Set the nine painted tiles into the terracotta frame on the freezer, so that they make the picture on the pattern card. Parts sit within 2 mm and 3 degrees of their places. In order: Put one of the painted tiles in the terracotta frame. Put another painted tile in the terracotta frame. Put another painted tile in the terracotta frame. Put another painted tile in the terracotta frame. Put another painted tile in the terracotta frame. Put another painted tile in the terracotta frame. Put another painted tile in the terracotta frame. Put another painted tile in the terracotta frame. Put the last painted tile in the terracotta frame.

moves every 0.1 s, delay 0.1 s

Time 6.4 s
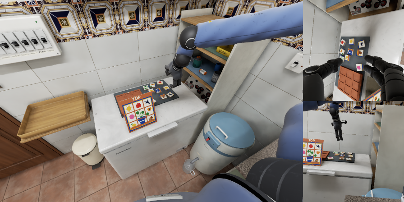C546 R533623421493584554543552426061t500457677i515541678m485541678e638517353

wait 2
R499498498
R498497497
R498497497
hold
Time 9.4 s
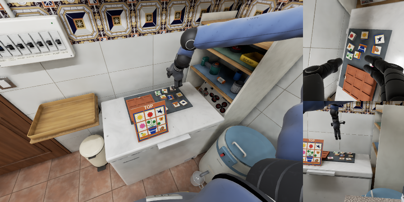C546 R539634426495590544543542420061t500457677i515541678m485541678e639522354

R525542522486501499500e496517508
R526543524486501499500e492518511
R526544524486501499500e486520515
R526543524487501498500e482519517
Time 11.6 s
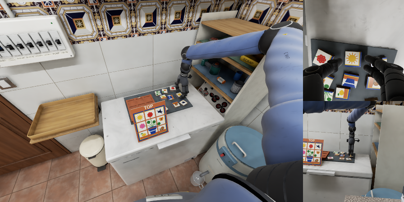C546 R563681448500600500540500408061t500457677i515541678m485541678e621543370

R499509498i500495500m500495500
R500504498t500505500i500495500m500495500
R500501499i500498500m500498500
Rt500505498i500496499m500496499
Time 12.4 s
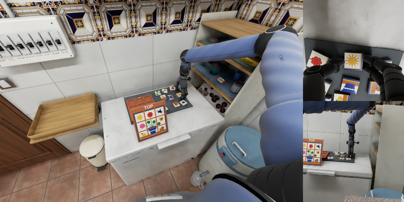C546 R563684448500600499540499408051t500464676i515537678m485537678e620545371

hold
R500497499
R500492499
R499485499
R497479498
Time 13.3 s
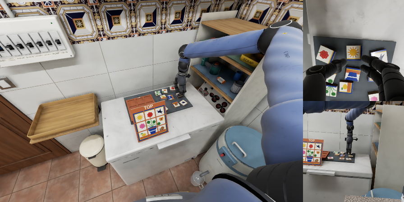C546 R554673446500600501528501404039t500469675i515531677m485531677e619541370

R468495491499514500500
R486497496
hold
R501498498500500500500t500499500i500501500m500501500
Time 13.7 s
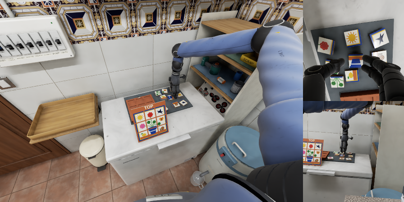C546 R547673444500600500515500401048t500464676i515534678m485534678e615541372

R507501500500496500500t500494500i500507500m500507500
R519506502500491500500t500494500
R527508503500488500500
R526506503500488500500
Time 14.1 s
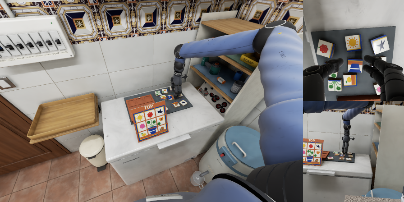C546 R554675445500600500526499404059t500459676i515540678m485540678e618542371

R517502502501492500500
R508500500501496500500
hold
hold
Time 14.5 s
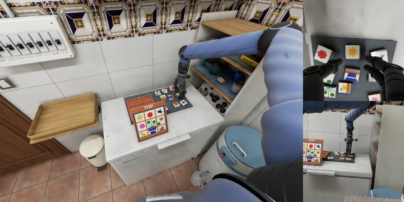C546 R558676445500600500534500406060t500458676i515541678m485541678e621542370

hold
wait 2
R500498499
R501498499
hold
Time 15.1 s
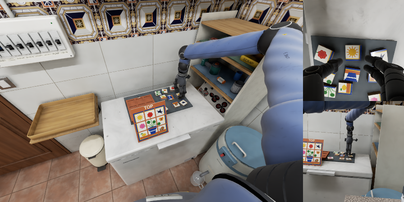C546 R558676446500600500534500406060t500458676i515541678m485541678e621542369

hold
R501498499500499500500
R508498502500496500500
R515498506500494500500
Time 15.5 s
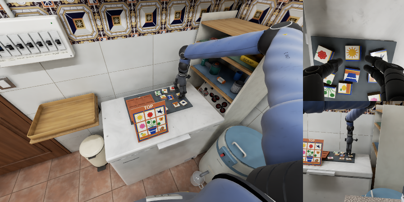C546 R559676446500600500535500406060t500458676i515541678m485541678e621542369

R512498505500495500500
R505498501
hold
hold
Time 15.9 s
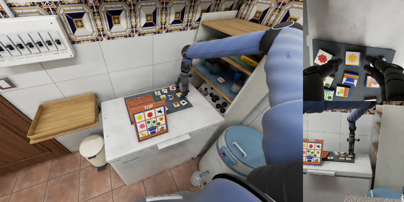C546 R563676448500600500540500409060t500458676i515541678m485541678e622542369

hold
hold
R498505498500501500500
R497512498
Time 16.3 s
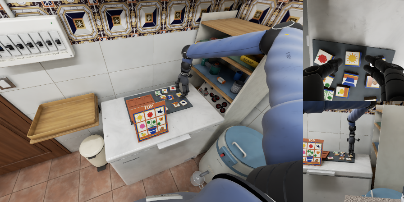C546 R563677448500600500540500408060t500458676i515541678m485541678e622543369

R497515498e492508505
R498513499t500504500i500496500m500496500e494508504
R499509499t500505500i500495500m500495500e496509503
R500505498m500495500e497506502
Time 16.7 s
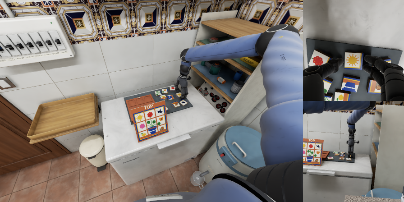C546 R563684447500600500540500408055t500461676i515538678m485538678e620546370

Rt500501500i500499500m500499500e499506501
R499501498t500503500i500497500m500497500
Rt500507498i500496499m500496499
Ri500495499m500495499
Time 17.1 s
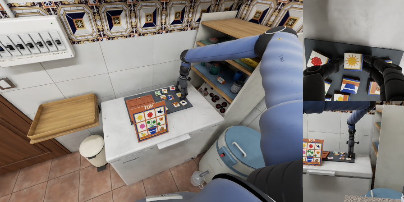C546 R563684448500600499540499408052t500463676i515537678m485537678e620546371

Rt500508498i500494499m500494499
Rt500507499m500493499
hold
R499497499i500493499
R499492499
R500485499
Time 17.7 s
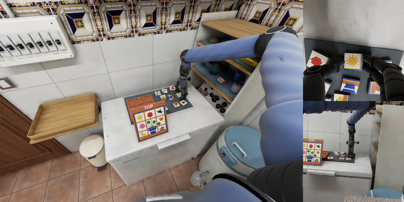C546 R563683447500600500540500408051t500463676i515536678m485536678e620546370

R498480498501501500500
R489477496501505500500e497492501
R478479493500510500500e491492504
R465484490499515500500
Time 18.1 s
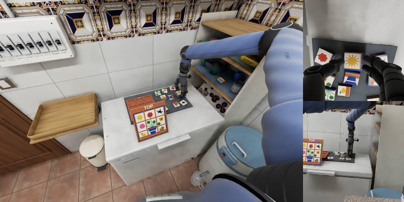C546 R558675446500600501532501405051t500463676i515536678m485536678e620541370

R456490489499519500500
R448494487500522500500
R443497485500525500500
R441498484500526500500e468509515
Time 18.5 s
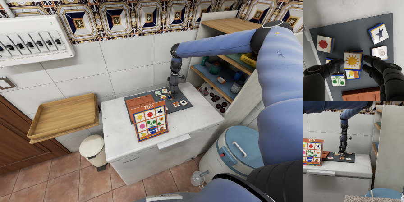C546 R538672441500600500500500400051t500463676i515536678m485536678e612543374

R440499484499526501500e465508515
R441498484500526501500
R442499484500526500500
R441498485500526500500
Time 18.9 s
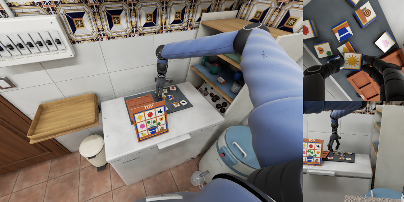C546 R513672435500600500462500407051t500463676i515536678m485536678e597547380

R441499485499526501500
R441498484499526501500e456500511
R441498484500526500500e451495510
R441497485500526500500e451504508
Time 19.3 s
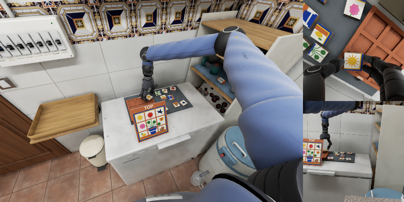C546 R487673429500600500430500429051t500463676i515536678m485536678e578548385

R443500484500525500500e452504506
R449498487500522501500e455496504
R457500488500519501500e461501502
R469500491500514500500e473508502
